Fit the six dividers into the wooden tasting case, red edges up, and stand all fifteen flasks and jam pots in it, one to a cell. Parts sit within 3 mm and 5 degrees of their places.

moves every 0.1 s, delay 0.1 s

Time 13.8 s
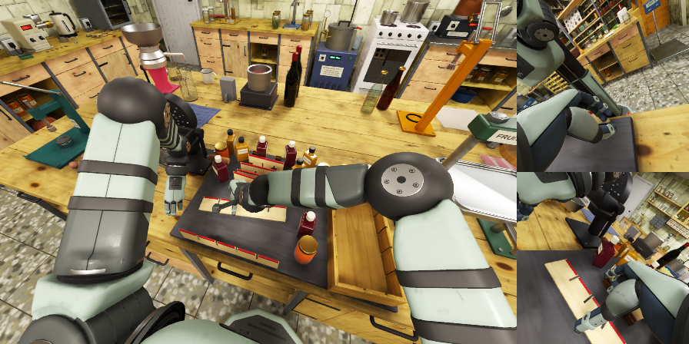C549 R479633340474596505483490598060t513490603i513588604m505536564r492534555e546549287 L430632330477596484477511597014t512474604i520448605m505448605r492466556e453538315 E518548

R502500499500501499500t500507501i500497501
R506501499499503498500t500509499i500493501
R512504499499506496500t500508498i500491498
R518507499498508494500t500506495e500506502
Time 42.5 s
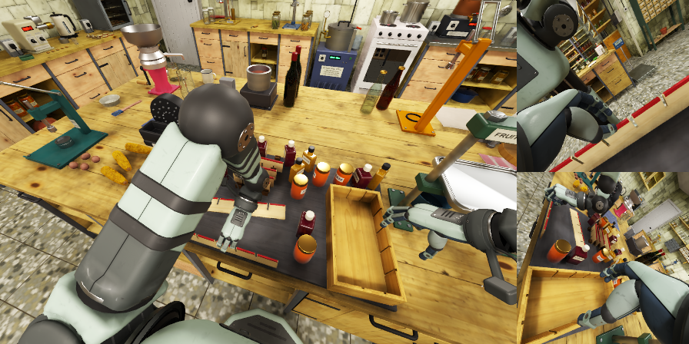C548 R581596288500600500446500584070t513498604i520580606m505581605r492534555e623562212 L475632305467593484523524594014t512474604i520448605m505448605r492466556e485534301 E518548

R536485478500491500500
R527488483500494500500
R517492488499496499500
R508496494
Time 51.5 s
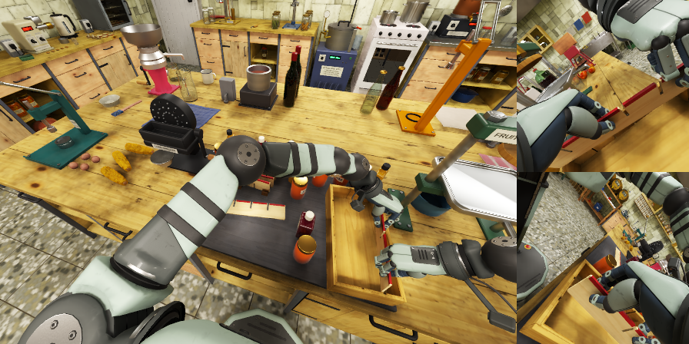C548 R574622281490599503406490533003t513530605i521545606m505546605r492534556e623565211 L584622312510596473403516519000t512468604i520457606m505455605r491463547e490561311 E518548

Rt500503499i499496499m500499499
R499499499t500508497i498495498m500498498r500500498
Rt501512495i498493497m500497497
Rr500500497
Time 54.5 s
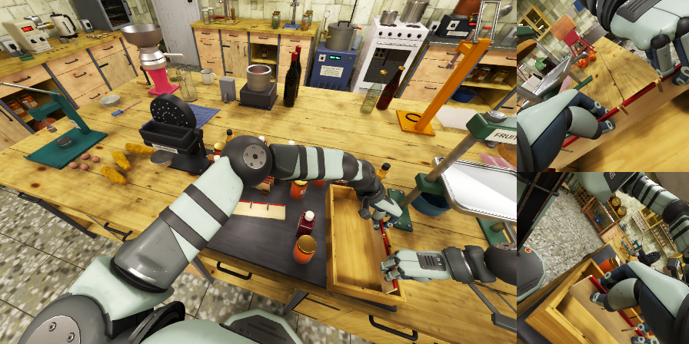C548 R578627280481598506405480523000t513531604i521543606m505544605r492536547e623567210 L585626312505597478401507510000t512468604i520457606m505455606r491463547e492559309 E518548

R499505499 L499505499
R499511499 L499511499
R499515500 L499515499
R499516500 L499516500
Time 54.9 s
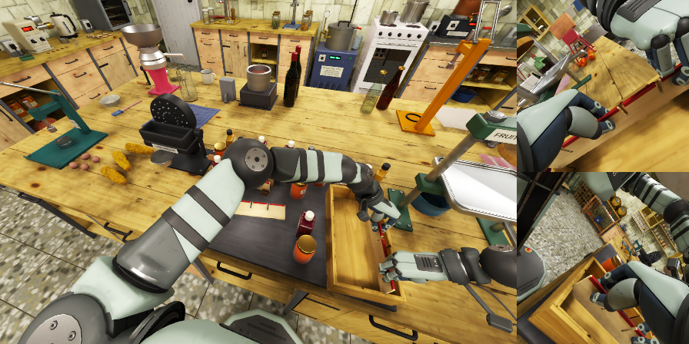C548 R578631280481598506405480522000t513531604i521543606m505544605r492536547e623567211 L585630312505597478401507510000t512468604i520457606m505455606r491463547e493562309 E518548

R498517499 L498517499
R498517499t501509497i497494498m500498499 L498517499t502490496i500502499m500504498
R499514499t500503499i499498499m500499499 L498514499t501496499i500501500m500501499
R499511499t500499500i501500500m500501500 L499511499t500501500i500499500m500499500
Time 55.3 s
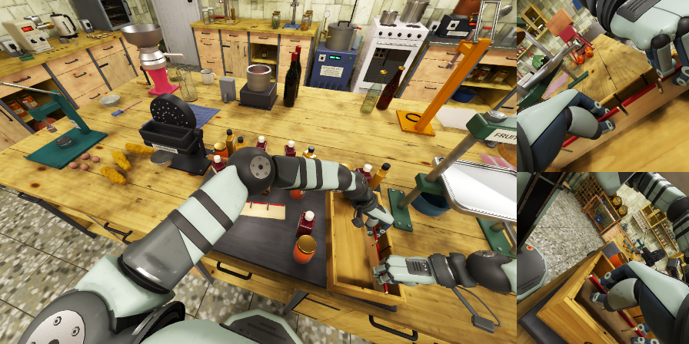C548 R578639280481598506405480522001t513531605i521543606m505544605r492536547e623568213 L585638312505597478401507510001t512469605i520457606m505455605r491463547e494566309 E518548

Ri501501500
R499501499t500499500m500501500 Li500498500m500499500
Rt500499500i499501500m500501500 L498500499t500500499m500498500
Rt500497500i500503500m500503500 Lt500502500i500494501m500497500
Rt500494500i500510499m500507500r500499502 Lt500506500i500489500m500494500r500501502
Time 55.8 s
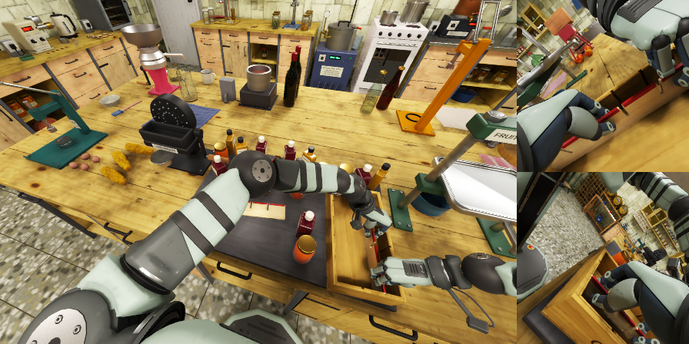C548 R578640280481598506405480522004t513529605i521545606m505546605r492536547e623568214 L585639312505597478401507510003t512471604i520457606m505453605r491463547e495568309 E518548

Rt500495500i500510500m500507500r500499504 Lt501508500i500488498m500493500r500502505
Rt500498500i499507500r500499504 Lt501505500i500490499r500502505
Ri499502500m500503500r500499505 Lt501501500i500495500r500502506
Rr500499505 Lt500498500i500499501
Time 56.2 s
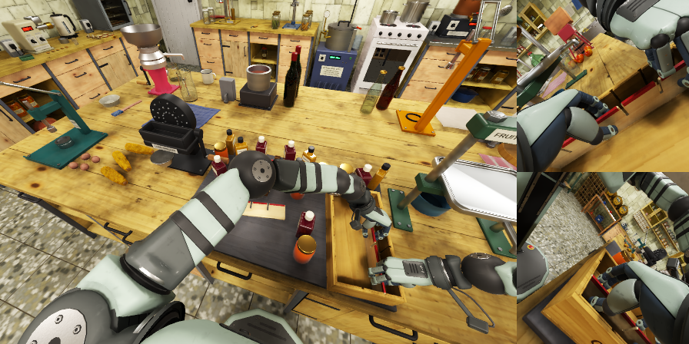C548 R578640280481598506405480522016t513524605i521554606m505553605r492534551e623568214 L585640312505597478401507510019t513478605i519445605m505447605r492466552e495568309 E518548

hold
Ri499500500 Lt500498500r500500501
R499496499r500500501 L499493499r500500501
R499490499 L499484499
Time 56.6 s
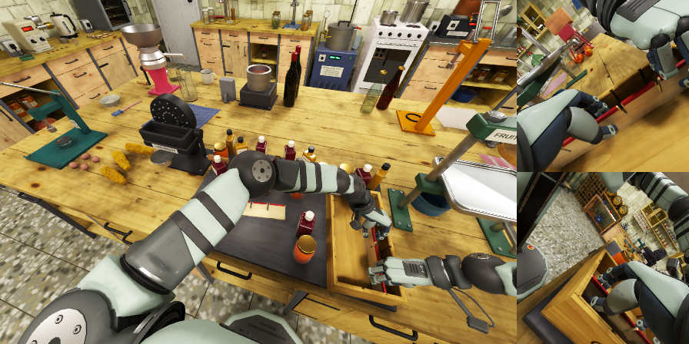C548 R578640280481598506405480522016t513525605i520554605m505554605r492534555e623568214 L585639312505597478401507510017t513475605i519446606m505446605r492466555e494567309 E518548

R498486499 L496472500500499500500
R498485499 L492461501501497500500
R498484500 L481458505501492501500t500504500i500497500m500497500e478468507
R497483501500499501500 L468463508501487502500t500507500i500494500m500493500e466467511
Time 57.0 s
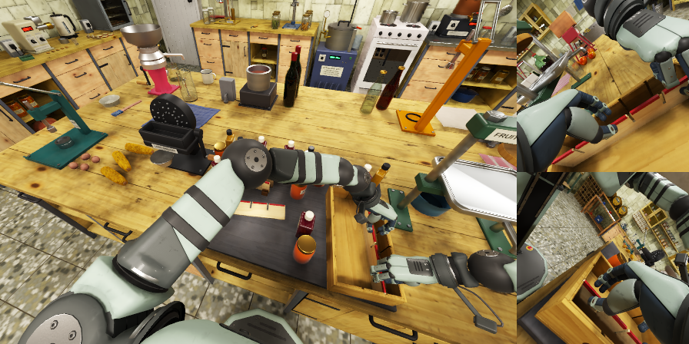C548 R578634280481598506405480522016t513525605i520554605m505554605r492534555e623568212 L583626313506598479400507506017t513475605i519446606m505446605r492466555e488555311 E518548

R492481507500498504500t500497500i500503500m500504500 L460472511502483502500t500509500i500491500m500491500
R485478516500497508500t500495500i500505500m500505500 L457480512502482502500
R479476524500495512500 L456487513501482503500
R474474530501493514500 L457492513501481503500
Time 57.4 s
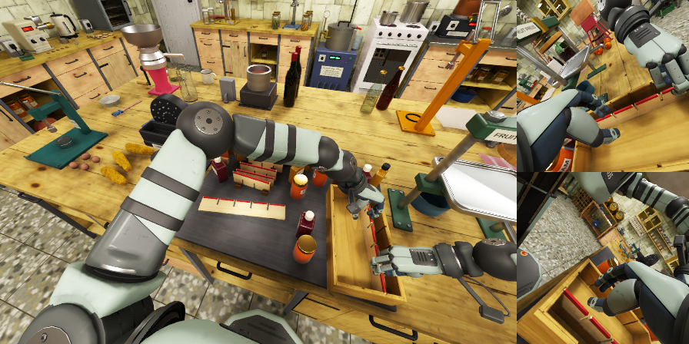C548 R572624287470595505407469518024t513521605i520558605m505558605r492534555e623563219 L564614319508598483403504477035t512484605i519437606m505437605r492466555e471542314 E518548

R471473532501493516500 L457495513502481503500
R470473533500493517500 L457497512502482503500
R470474533501493517500 L457499511502482503500
R469475534501493517500 L457501512502481502500e473493499
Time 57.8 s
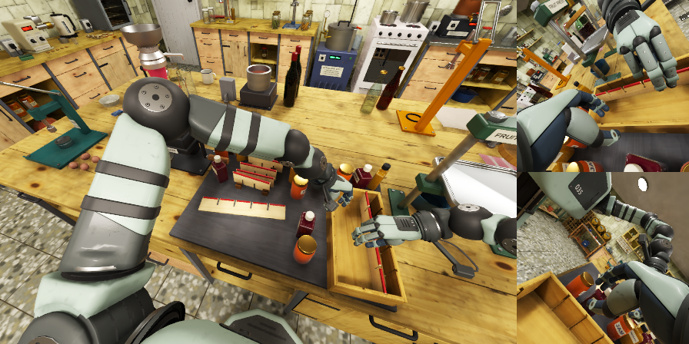C548 R561614300450587502414450509026t513520605i520559606m505559605r492534555e621562235 L548613324508599488411502454035t512484605i519436606m505437605r492466555e457535313 E518548

R469475534501493518500 L457503512502481502500
R469475535501493518500 L457505513502482503500
R470477533501493517500 L458507513502482503500
R472478531501494516500 L458509512502481503500
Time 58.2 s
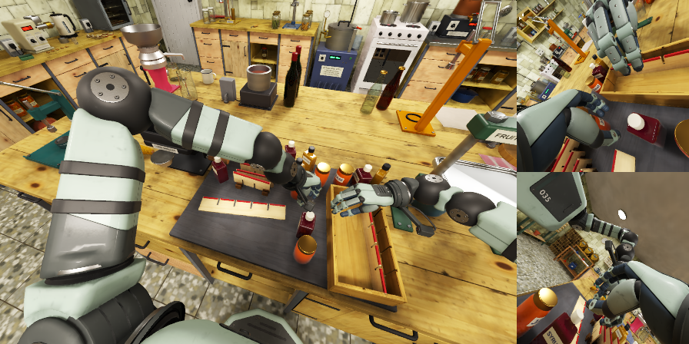C548 R546601317427569495432427498026t513520605i520559606m505559605r492534555e615573253 L527616330508600494431501428035t512484605i519436606m505437605r492466555e447533312 E518548

R476482526500495513500 L457510512502481503500
R483487518500497509500 L457512512502481503500
R490492509501498505500 L458515512502482503500e488506502
R496497502 L458518511502482503500
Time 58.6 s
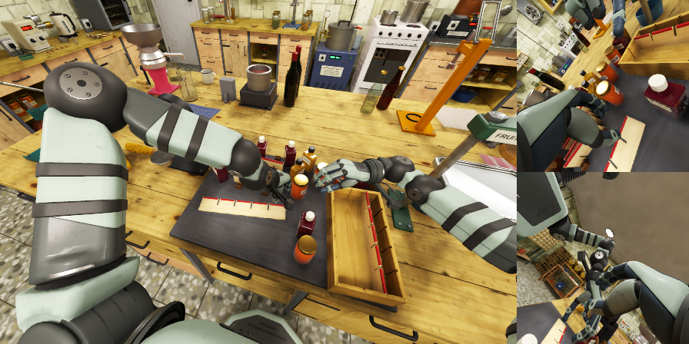C549 R538595325419558491443418494026t513520605i520559606m505559605r492534555e608581264 L511620336505600498451501413035t512484605i519436606m505437605r492466555e440533311 E518548

R499499500500500501500 L458524511502481503500
L459528512502481502500
L464534511501484502500
R499500499 L471539509501487502500
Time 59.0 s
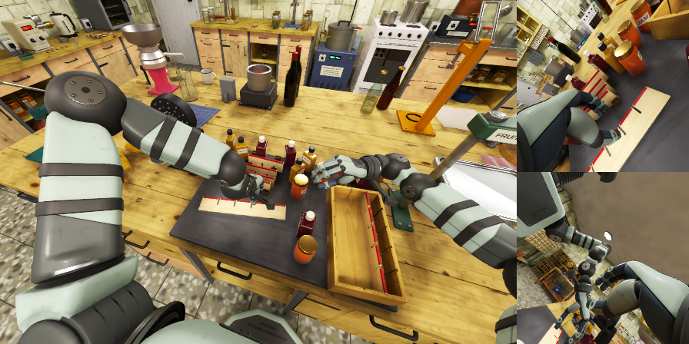C548 R538595326418557490444418493026t513520605i520559606m505559605r492534555e607581264 L491634342502600501480502402035t512484605i519436606m505437605r492466555e438538314 E518548

L481535505501491502500
L491527502501496501500e505523512
L497515500e501516507
L498506499
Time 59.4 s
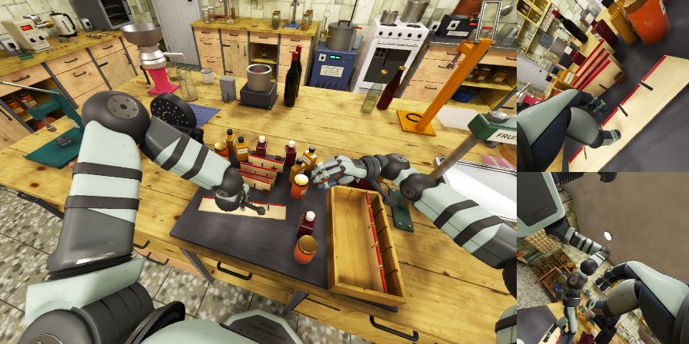C549 R538595326418557490444418494026t513520605i520559606m505559605r492534555e607581264 L486646344500600502488502401035t512484605i519436606m505437605r492466555e441547319 E518548

hold
hold
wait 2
L501499499
hold
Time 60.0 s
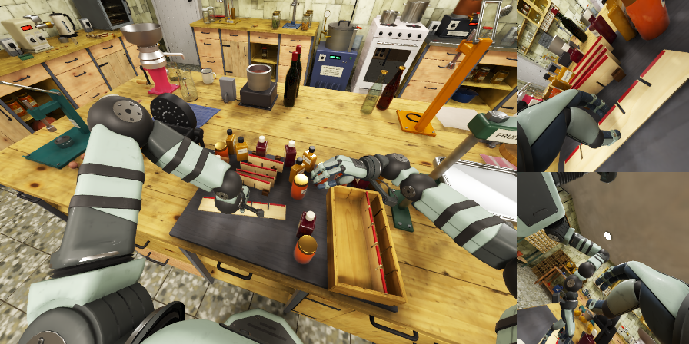C548 R538595326418557490444418493026t513520605i520559606m505559605r492534555e608581264 L486646344500600503488503401035t512484605i519436606m505437605r492466555e441547319 E518548

hold
L500499499
L500499498
L500500498
L500500498
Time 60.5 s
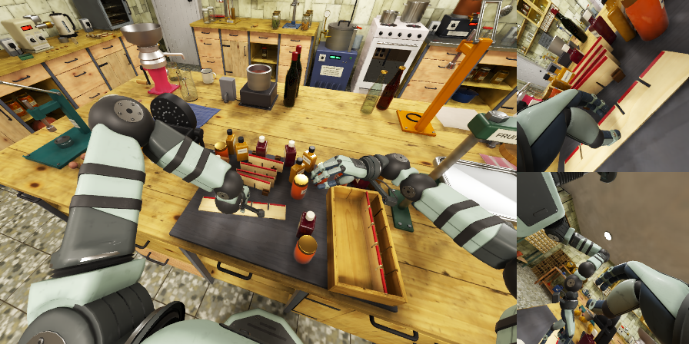C548 R538595326418557490444418493026t513520605i520559606m505559605r492534555e608581264 L486646344500600503488503401035t512484605i519436606m505437605r492466555e441547319 E518548

L499501498
hold
L499501499
hold
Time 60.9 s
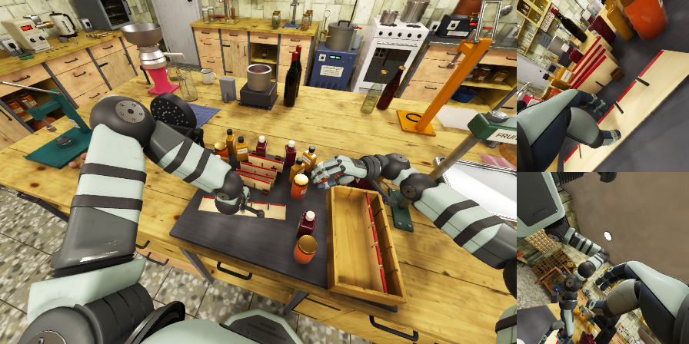C548 R538595326418557490444418493026t513520605i520559606m505559605r492534555e608581264 L486647344500600503488503401035t512484605i519436606m505437605r492466555e441547319 E518548

L500501499
L496501500500499500500
L489500500
L483500501500498500500
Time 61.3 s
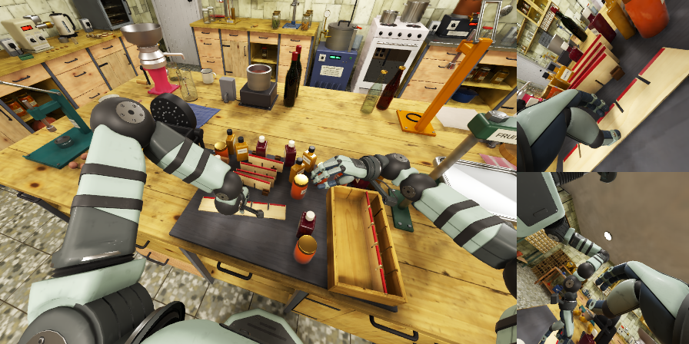C548 R538595326418557490444418493026t513520605i520559606m505559605r492534555e607581264 L484647344500600502489502401035t512484605i519436606m505437605r492466555e439547319 E518548

L479501501
L478501501500498500500
L478500502500498499500
L478500502500498500500
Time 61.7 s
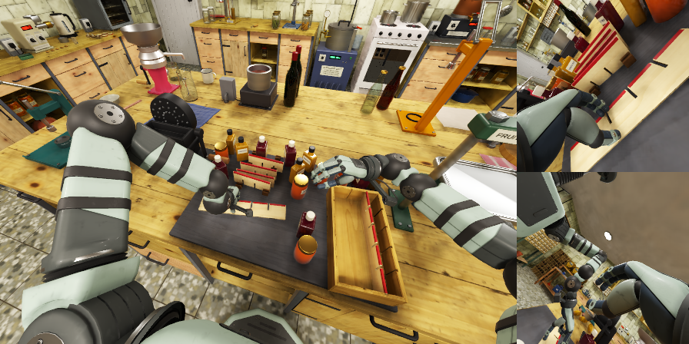C548 R538595326418557490444418493026t513520605i520559606m505559605r492534555e608581264 L475648345500600502492502400035t512484605i519436606m505437605r492466555e430548317 E518548

L479501502500498500500
L479501502500498500500
L478500501500498500500
L478500501500498500500
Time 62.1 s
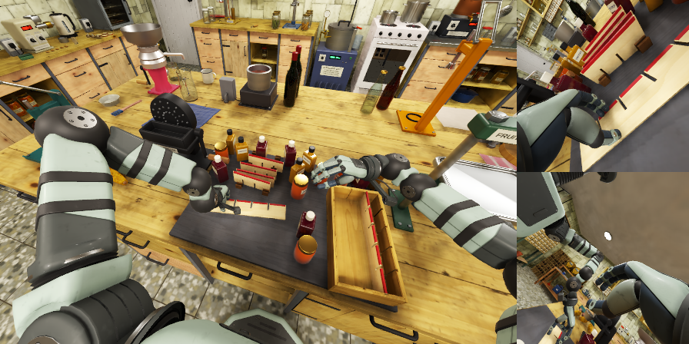C548 R538595326418557490444418493026t513520605i520559606m505559605r492534555e608581264 L464648346500600502495502400036t513484605i519436606m505437605r492466555e419549313 E518548

L478500502500498500500
L478500502500497500500
L478500502
L479500502500498500500t498501500
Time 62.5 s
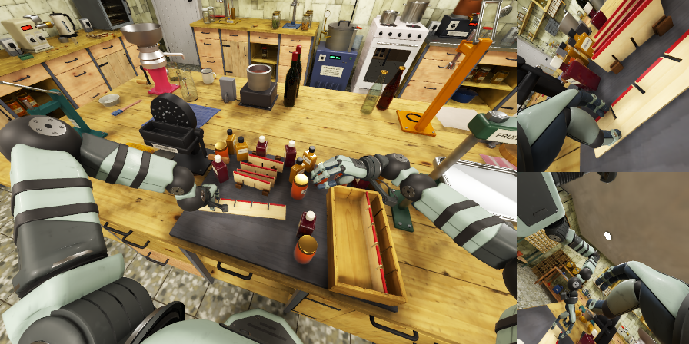C548 R538595326418557490444418493026t513520605i520559606m505559605r492534555e608581264 L456648347501600502498502400036t513484605i519436606m505437605r492466555e409550308 E518548

L478500502500498500500
L478500502501498500500
L478500502501498500500
L480501501500498501500
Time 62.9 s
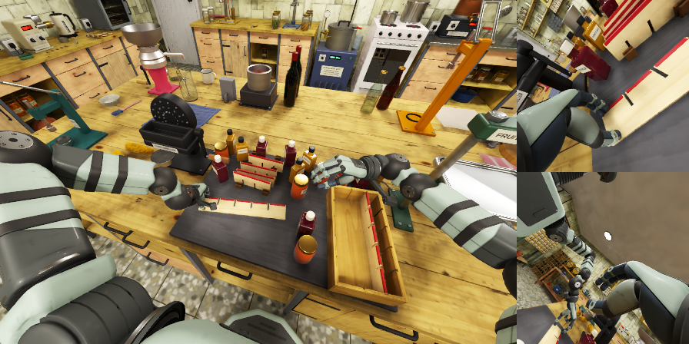C548 R538595326418557490444418493026t513520605i520559606m505559605r492534555e608581264 L446648349501600502501502400036t513485605i519436606m505437605r492466555e399553301 E518548

L482500501500498501500
L487500501
L494500500
Lt500499500
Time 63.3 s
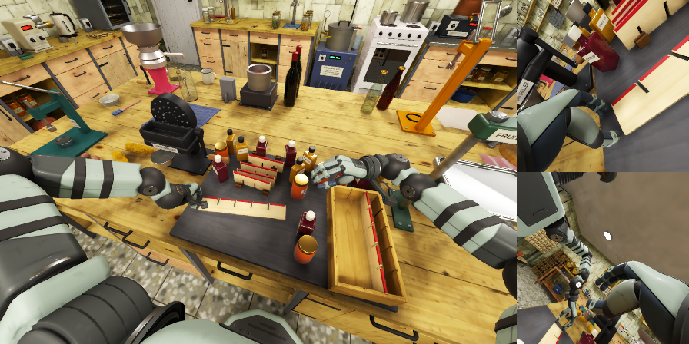C548 R538595326418557490444418494026t513520605i520559606m505559605r492534555e608581264 L441649349500600501503501400036t512485605i519436606m505437605r492466555e395555297 E518548

hold
hold
L504497498t501500500
L510495498
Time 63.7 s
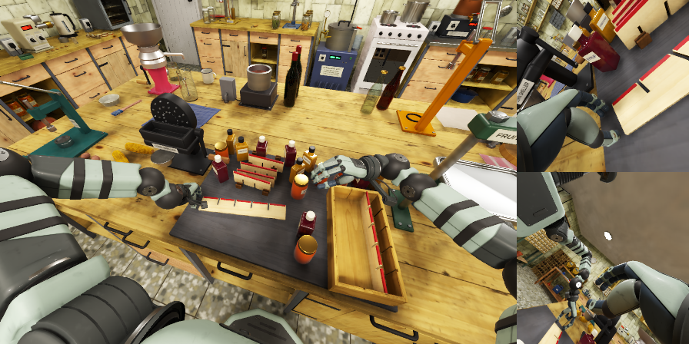C548 R538595326418557490444418494026t513520605i520559606m505559605r492534555e608581264 L442648349500600502503502400036t512485605i519436606m505437605r492466555e396555298 E518548

L522493497500502500500
L534493495500503500500
L541494494500504500500
L545496493500505500500
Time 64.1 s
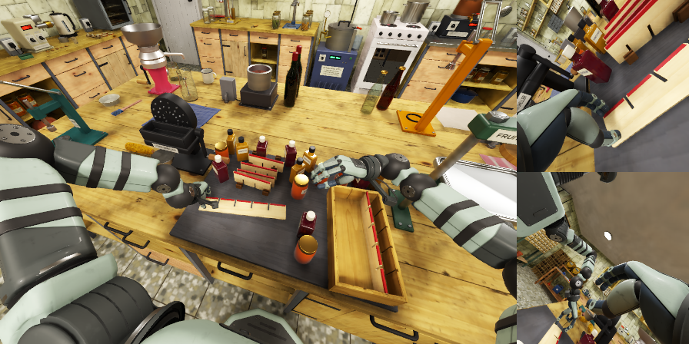C548 R538595326418557490444418494026t513520605i520559606m505559605r492534555e608581264 L455646348500600502499502400036t513485605i519436606m505437605r492466555e409548307 E518548

L546498493500505500500
R500499498 L545500494500504500500e550496522
L543501494501504500500e548500518
L542503494501504500500e546501514
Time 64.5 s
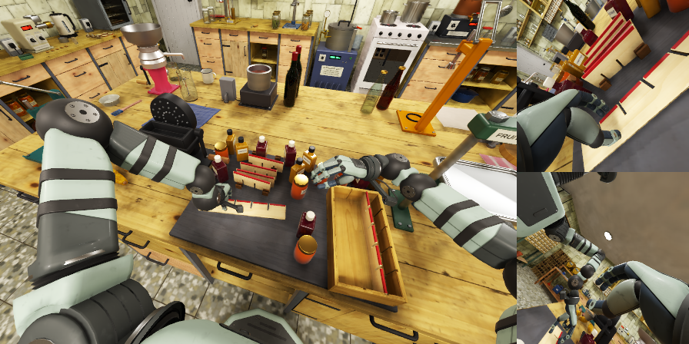C548 R538595326418557490444418493026t513520605i520559606m505559605r492534555e608581264 L474646345500600502492502400036t513485605i519436606m505437605r492466555e430546316 E518548

L534504495500503500500
L523505496500502500500
L512504497
L504502499
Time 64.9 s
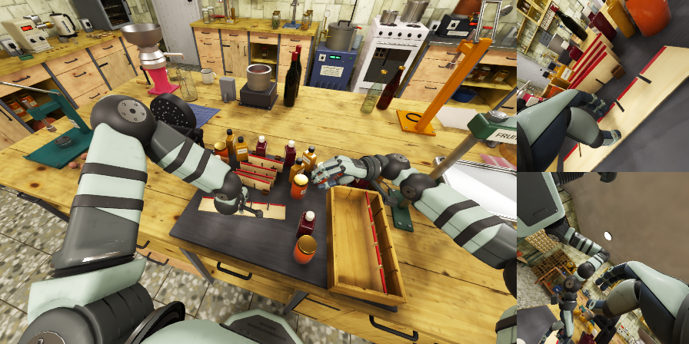C548 R538595326418557490444418493026t513520605i520559606m505559605r492534555e607581264 L486648344500600503489503401036t513485605i519436606m505437605r492466555e443547319 E518548

hold
hold
hold
hold
L500498499
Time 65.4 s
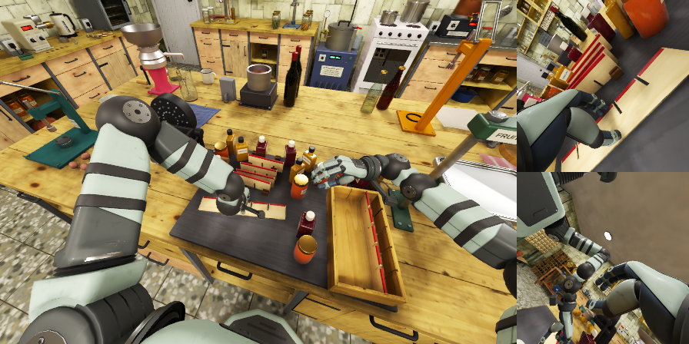C548 R538595326418557490444418493026t513520605i520559606m505559605r492534555e608581264 L486648344500600503489502401036t513485605i519436606m505437605r492466555e443547319 E518548

L500497499
L503497496498500500500
L507497492496500500500
L509498491495501501500
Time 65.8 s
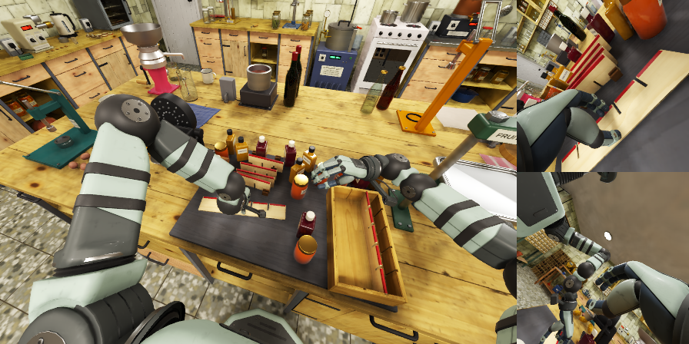C548 R538595326418557490444418494026t513520605i520559606m505559605r492534555e608581264 L488647342500600499489499401036t513485605i519436606m505437605r492466555e445546319 E518548

L508500492496501501500
L504502495497500500500
L501503498
L500502499
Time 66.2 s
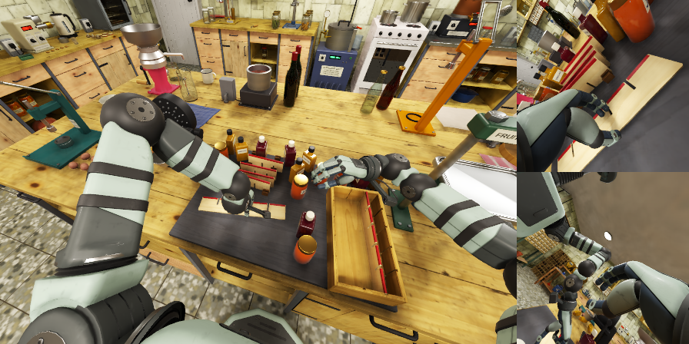C548 R538595326418557490444418493026t513520605i520559606m505559605r492534555e608581264 L490648340499600495488495401036t513485605i519437606m505437605r492466555e446546319 E518548

L498502499i501500500
L492502500
L486502500
L480502501
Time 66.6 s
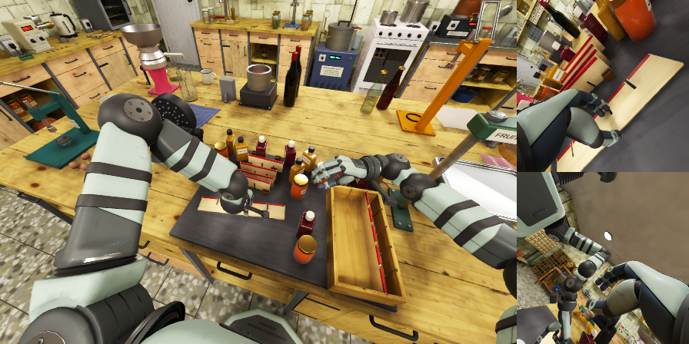C548 R538595326418557490444418493026t513520605i520559606m505559605r492534555e607581264 L487648341500600495488495401036t513485605i521437606m505437605r492466555e443546319 E518548

L476502502
L475502502
L476502502i499499500
L476502502
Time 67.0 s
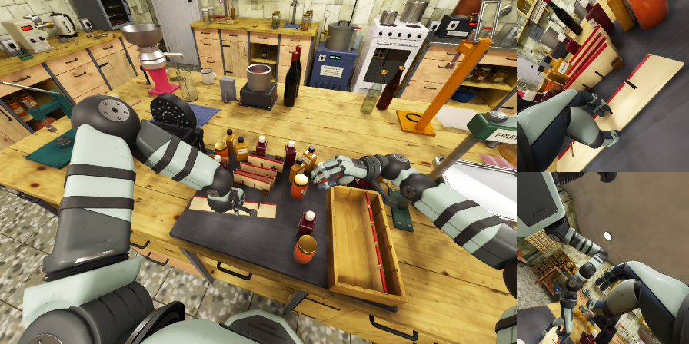C548 R538595326418557490444418493026t513520605i520559606m505559605r492534555e608581264 L478648342500600495488495401036t513485605i521437605m505437605r492466555e433546317 E518548

L476502502e471505494
L476502502i498499500e471507493
L475502502m501499500
L475502502
